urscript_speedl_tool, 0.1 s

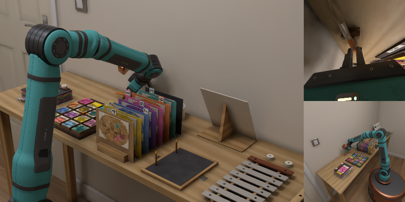R -100 783 1860, -43 76 48, -50 24 -83, 12. Camera 817, 0 40 92, 100 0 0

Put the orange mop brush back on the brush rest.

speedl(in_tool([0.000, 0.000, 0.000, 0.00, 0.00, 0.00]), a=5)
rq_move(176)
